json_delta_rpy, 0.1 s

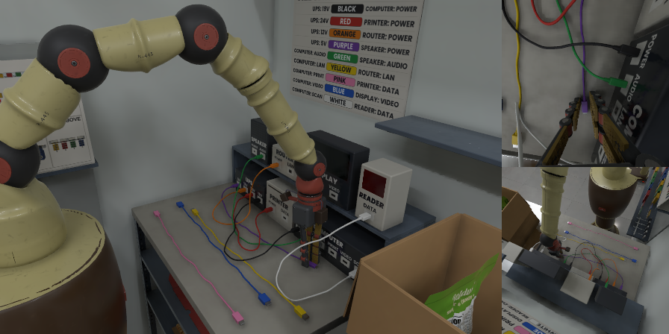R 679 -131 21, 2 -6 -100, 96 27 0, 20. Base. Camera 85 -756 660, 50 77 -40, 84 -54 0

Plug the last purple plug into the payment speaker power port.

{"arm": {"grip": 0.00}}
